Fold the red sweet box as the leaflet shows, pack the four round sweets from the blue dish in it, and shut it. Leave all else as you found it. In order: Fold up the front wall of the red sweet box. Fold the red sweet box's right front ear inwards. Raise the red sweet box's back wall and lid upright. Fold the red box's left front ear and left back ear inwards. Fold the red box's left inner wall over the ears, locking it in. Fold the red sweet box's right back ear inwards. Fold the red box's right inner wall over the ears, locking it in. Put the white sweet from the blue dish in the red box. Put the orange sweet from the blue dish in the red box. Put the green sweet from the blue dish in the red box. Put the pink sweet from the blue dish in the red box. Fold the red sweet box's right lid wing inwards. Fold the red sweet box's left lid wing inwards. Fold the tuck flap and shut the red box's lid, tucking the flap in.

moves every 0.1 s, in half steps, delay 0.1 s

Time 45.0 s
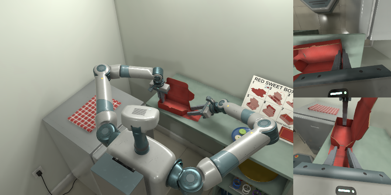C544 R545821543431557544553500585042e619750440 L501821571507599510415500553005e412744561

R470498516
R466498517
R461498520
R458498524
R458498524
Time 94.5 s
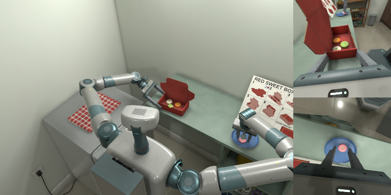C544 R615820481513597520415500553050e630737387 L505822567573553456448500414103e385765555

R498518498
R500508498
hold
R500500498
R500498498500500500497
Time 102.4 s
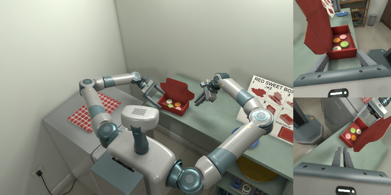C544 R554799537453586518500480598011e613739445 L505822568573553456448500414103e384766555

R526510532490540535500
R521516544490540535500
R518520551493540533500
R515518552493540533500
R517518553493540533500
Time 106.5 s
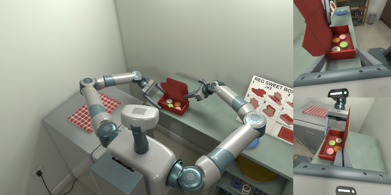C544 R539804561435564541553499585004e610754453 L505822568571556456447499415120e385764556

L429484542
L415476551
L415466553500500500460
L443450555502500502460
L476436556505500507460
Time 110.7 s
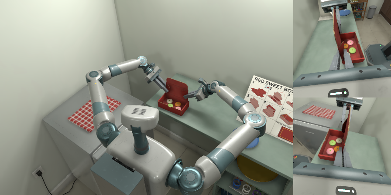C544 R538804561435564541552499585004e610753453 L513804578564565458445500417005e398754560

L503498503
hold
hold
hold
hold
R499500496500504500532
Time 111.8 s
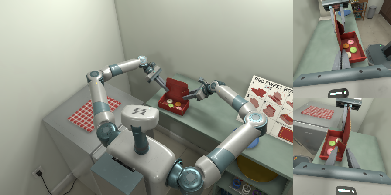C544 R540802561436564542555500583036e611751452 L513804578564564458445500417004e399754560

R561386464
R566376471
R561388503
R547412537
R511446554
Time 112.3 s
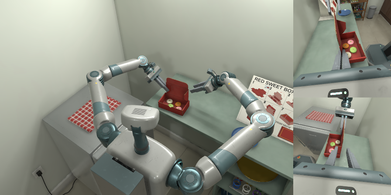C544 R551782557436564543556500583036e614743445 L513804578564565458445500417004e399754560

R478472555e455492556
R451488549e453492555
R439494544e454494549
R431496542e452496553
R430498538e454500549
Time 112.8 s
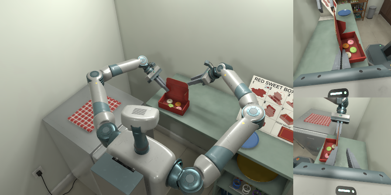C544 R546777568436564542555500583036e606740454 L513804578564564458444500417004e399754560

R431504516e471498529
R434516494e490500508 L510502492500500500500
R439534479e506504493
R446550476e510508490
R451566479
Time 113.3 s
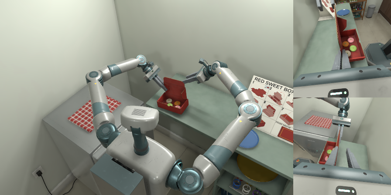C544 R539774567436564542555500584036e603738457 L511803579563565457443501418004e398754560

R454578488
R471564492
R486542487 L501500494
R495528487
hold
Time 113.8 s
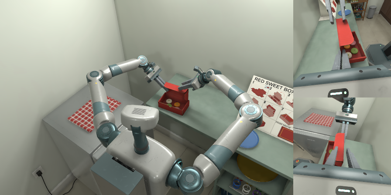C544 R532785565436564542555500584036e605740456 L513804579564564458445500417004e399754560

hold
hold
hold
hold
L500498498500494500540
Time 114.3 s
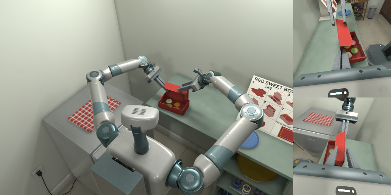C544 R532787564436564543555500583036e606741456 L513804579564564458445500417004e398754560

L498498498500490500540
L492498498500490500540
L485498493500494500540
L471502475496496491540
L456508456491498484540
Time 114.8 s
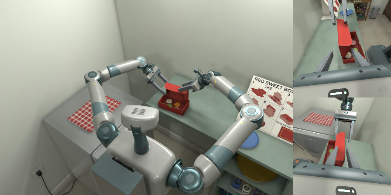C544 R532787564436564543555500583036e606741456 L512804578566564461449500414086e396754559

L453530445489500483538e430540474
L462552447492500488500e449536481
L482576459495500493500e475534491
L500588471
L508574483
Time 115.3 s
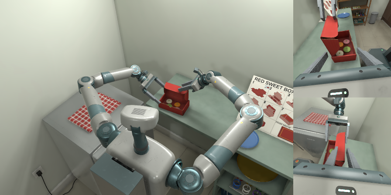C544 R532787564436564543555500583036e606741456 L505813570571557459449500414123e384760555

L508550492
L503526495
L501510496500500500488
L501504496
hold
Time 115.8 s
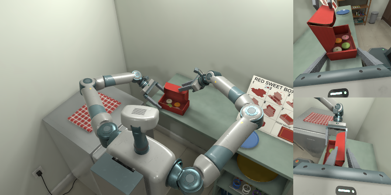C544 R532787564436564543555500583036e606741456 L506821568572556458449500414112e385764555

hold
hold
L501498496500500500488
hold
hold
hold
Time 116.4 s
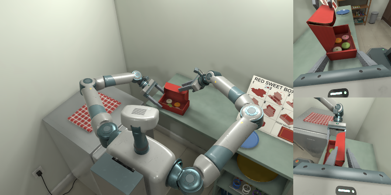C544 R532787564436564542555500583036e606741456 L506822568572556458449500414103e385764555

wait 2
R493504484500494500500
R488510473500490500500
R480520461
R478528458502494500500
R476534458507496497500
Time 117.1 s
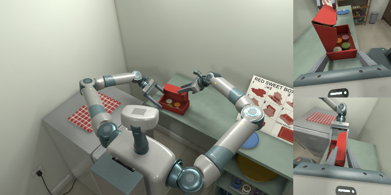C544 R530789561434564540552500585036e607743455 L506822568572556458449500414103e385764555

R478538460511498494500
R479542463517500489500
R481544465522500484500
R484544468527500481500
R488546473531500482500e499458484
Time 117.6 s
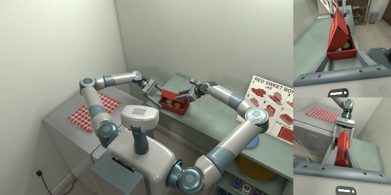C544 R526796554438563546551489585037e610742450 L506822568572556458450500414103e385764555

R491542477531500482500e490448492
R492538482529500482500 L500498498
R493532486526500483500
R490528488524500485500
R491518484517500487500e399364529
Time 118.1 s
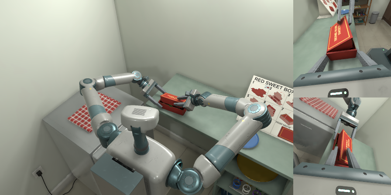C544 R524804550445560558549466581037e608730448 L506822568572556459450500413103e385765555

R487506475510500492500e403382524
R485498466e430422513
R484498462e445444508
R487506466
R489520475e481494514
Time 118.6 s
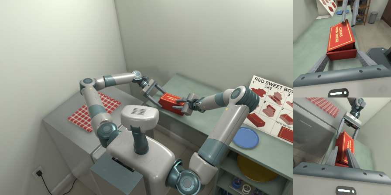C544 R521805546447558562547459578037e590707452 L506822568571556458449500414103e386765556

R493530484e497516516
R496532491e506528518
R497530493e511530515
R499524494e514528511
R497518493e512526509
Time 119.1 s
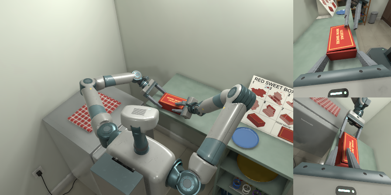C544 R520810544447558562547459578037e587707454 L506822568571556458449500414103e386765556

hold
R497516493
hold
hold
hold
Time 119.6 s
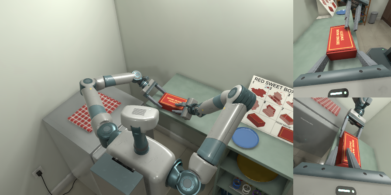C544 R520812544448558563547459578037e588709455 L506822568571556458449500414103e386765556

hold
R499500496 L502498498502500500521
R499490496 L503498497
R499476496 L501498494
R499448496 L499496496
R504422493500500500531 L492494500500500500500
R522416476 L473486512
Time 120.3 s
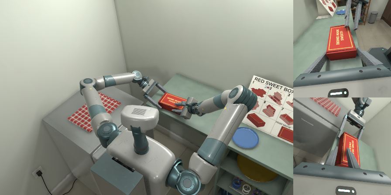C544 R520810544447558562547460578036e589708454 L506822568571556458449501414124e385765556

R542422456500500500540 L452476524
R560432441500500500530 L432456538
R568436433502498500540 L418432546
R571440429 L413410551e465470480
R568444431 L418402546
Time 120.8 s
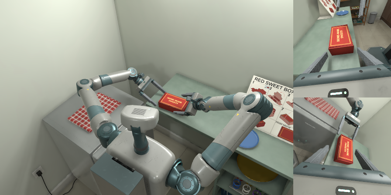C544 R528795536448559562547459578127e601705437 L497816574571556458449500414124e380764553

R550458449500500500500 L442422532
R527476469
L487480505
R501496496
hold
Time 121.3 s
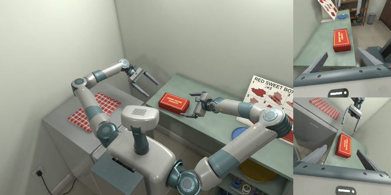C544 R537788527448558562547459578128e613711421 L486803580571556458449500414124e376759550

hold
hold
hold
hold
R499500496
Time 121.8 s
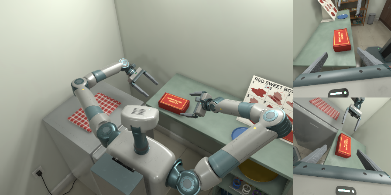C544 R537787527447558562547459578128e614711421 L486803580571556458449500414124e376759550

hold
hold
hold
hold
hold
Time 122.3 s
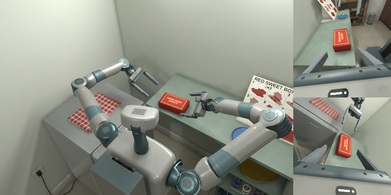C544 R537788527447558562547459578128e613711421 L486803580571556457449500414124e376759550

hold
hold
hold
hold
hold
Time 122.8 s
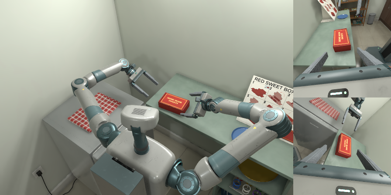C544 R537788527447558562547459578128e613711421 L486803580571556457449500414124e376759550

done
